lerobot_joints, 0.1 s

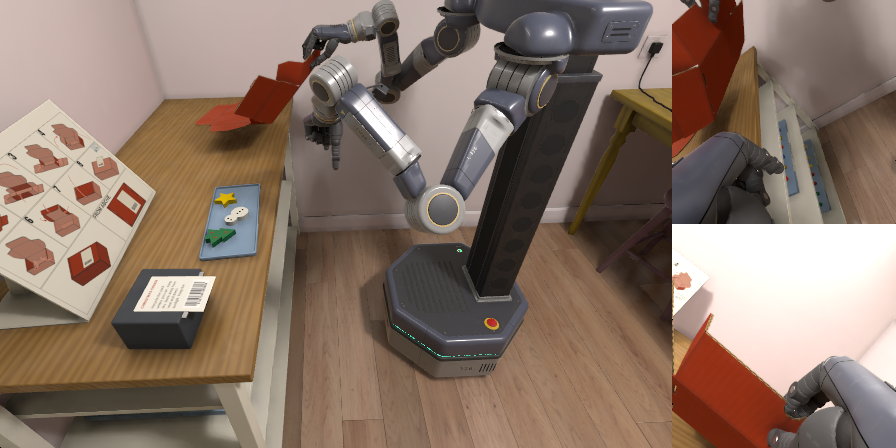R joints 43 52 -48 131 15 -94 35, 501 -201 1009, 56 -3 -83, 83 -4 56, 0, tips 15 41 124, 22 54 126, 4 52 124, -10 43 56, -22 42 51. L joints 37 57 -45 97 78 -102 -35, 456 127 890, 0 0 -100, -20 98 0, 59, tips 15 5 124, 15 -94 127, 7 -44 74, -10 -40 66, -21 -39 59. Torso joints 450. Base. Camera 466 918 1310, -2 -78 -63, -100 4 -2
{"right_j1.pos": 42.5, "right_j2.pos": 52.2, "right_j3.pos": -47.9, "right_j4.pos": 131.0, "right_j5.pos": 15.1, "right_j6.pos": -94.2, "right_j7.pos": 34.5, "right_grip.pos": 0, "right_thumb_x.pos": 15.4, "right_thumb_y.pos": 40.6, "right_thumb_z.pos": 124.0, "right_index_x.pos": 22.1, "right_index_y.pos": 53.8, "right_index_z.pos": 125.7, "right_middle_x.pos": 3.5, "right_middle_y.pos": 51.9, "right_middle_z.pos": 124.3, "right_ring_x.pos": -10.1, "right_ring_y.pos": 43.1, "right_ring_z.pos": 55.7, "right_little_x.pos": -22.0, "right_little_y.pos": 41.8, "right_little_z.pos": 50.8, "left_j1.pos": 37.5, "left_j2.pos": 56.6, "left_j3.pos": -45.4, "left_j4.pos": 97.3, "left_j5.pos": 78.5, "left_j6.pos": -101.9, "left_j7.pos": -34.7, "left_grip.pos": 61, "left_thumb_x.pos": 14.7, "left_thumb_y.pos": 4.6, "left_thumb_z.pos": 124.3, "left_index_x.pos": 15.2, "left_index_y.pos": -94.4, "left_index_z.pos": 126.9, "left_middle_x.pos": 6.5, "left_middle_y.pos": -43.7, "left_middle_z.pos": 73.9, "left_ring_x.pos": -10.2, "left_ring_y.pos": -40.5, "left_ring_z.pos": 65.7, "left_little_x.pos": -21.1, "left_little_y.pos": -39.5, "left_little_z.pos": 59.3, "t1.pos": 449.6, "forward.pos": 0.0, "left.pos": 0.0, "turn_left.pos": 0.0}

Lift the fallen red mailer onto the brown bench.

{"right_j1.pos": 42.7, "right_j2.pos": 52.1, "right_j3.pos": -47.9, "right_j4.pos": 131.3, "right_j5.pos": 15.1, "right_j6.pos": -94.1, "right_j7.pos": 34.5, "right_grip.pos": 0, "right_thumb_x.pos": 17.9, "right_thumb_y.pos": 63.0, "right_thumb_z.pos": 114.1, "right_index_x.pos": 19.5, "right_index_y.pos": 35.7, "right_index_z.pos": 117.3, "right_middle_x.pos": 4.9, "right_middle_y.pos": 41.0, "right_middle_z.pos": 117.8, "right_ring_x.pos": -10.2, "right_ring_y.pos": 43.4, "right_ring_z.pos": 55.5, "right_little_x.pos": -21.5, "right_little_y.pos": 41.3, "right_little_z.pos": 51.2, "left_j1.pos": 37.5, "left_j2.pos": 56.6, "left_j3.pos": -45.4, "left_j4.pos": 97.5, "left_j5.pos": 78.5, "left_j6.pos": -101.9, "left_j7.pos": -34.6, "left_grip.pos": 61, "left_thumb_x.pos": 14.7, "left_thumb_y.pos": 4.7, "left_thumb_z.pos": 124.3, "left_index_x.pos": 14.5, "left_index_y.pos": -98.4, "left_index_z.pos": 125.5, "left_middle_x.pos": 6.6, "left_middle_y.pos": -43.7, "left_middle_z.pos": 74.0, "left_ring_x.pos": -10.3, "left_ring_y.pos": -40.4, "left_ring_z.pos": 65.4, "left_little_x.pos": -21.4, "left_little_y.pos": -39.6, "left_little_z.pos": 58.8, "t1.pos": 449.6, "forward.pos": 41.8, "left.pos": 0.0, "turn_left.pos": 0.1}
